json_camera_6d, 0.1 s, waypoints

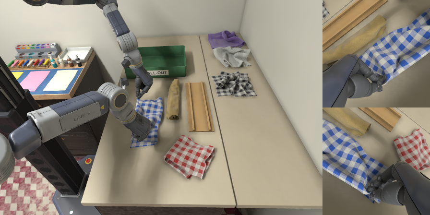R -100 98 751, -35 56 75, 94 21 27, 0, tips 14 44 125, 26 51 126, 7 51 126, -11 43 55, -23 42 51. L -102 -58 914, -35 74 57, -93 -34 -14, 0, tips 13 -43 125, 17 -52 126, 7 -45 63, -10 -43 55, -22 -42 50. Base. Camera 641, -7 -72 -70
{"right": {"position": [-0.100, 0.098, 0.751], "rotation": [0.005, -0.798, 0.602, 0.938, 0.212, 0.273], "gripper": 0.000, "thumb": [0.014, 0.044, 0.125], "index": [0.026, 0.051, 0.126], "middle": [0.007, 0.051, 0.126], "ring": [-0.011, 0.043, 0.055], "little": [-0.023, 0.042, 0.051]}, "left": {"position": [-0.102, -0.058, 0.914], "rotation": [-0.091, 0.577, -0.812, -0.931, -0.339, -0.136], "gripper": 0.000, "thumb": [0.013, -0.043, 0.125], "index": [0.017, -0.052, 0.126], "middle": [0.007, -0.045, 0.063], "ring": [-0.010, -0.043, 0.055], "little": [-0.022, -0.042, 0.050]}, "base": [0.000, 0.000, 0.000]}

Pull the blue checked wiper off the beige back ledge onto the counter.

{"right": {"position": [-0.098, 0.101, 0.752], "rotation": [0.003, -0.800, 0.600, 0.943, 0.202, 0.265], "gripper": 0.001, "thumb": [0.021, 0.087, 0.101], "index": [0.017, 0.029, 0.115], "middle": [0.004, 0.030, 0.113], "ring": [-0.011, 0.043, 0.055], "little": [-0.022, 0.042, 0.050]}, "left": {"position": [-0.102, -0.056, 0.917], "rotation": [-0.091, 0.579, -0.810, -0.931, -0.338, -0.137], "gripper": 0.000, "thumb": [0.021, -0.085, 0.101], "index": [0.026, -0.012, 0.100], "middle": [0.007, -0.045, 0.063], "ring": [-0.010, -0.044, 0.055], "little": [-0.022, -0.042, 0.050]}, "base": [0.000, 0.000, 0.000]}
